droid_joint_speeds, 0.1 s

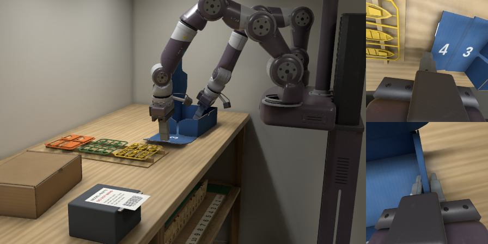R joints -13 -4 80 82 -106 15 119, 446 -157 23, 48 -15 -87, -8 -99 12, 19. L joints 14 33 23 95 16 33 -28, 446 252 40, -1 -16 -99, -1 -99 16, 0. Torso joints 666. Base. Camera -68 1620 447, 30 -92 -23, -95 -32 2

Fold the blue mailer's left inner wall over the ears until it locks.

[0.00, 0.00, 0.00, 0.00, 0.00, 0.00, 0.00, 0.81, 0.13, 0.36, -0.07, -0.41, 0.18, 0.26, -0.48, 1.00, 0.000, 0.000, 0.000, 0.00]
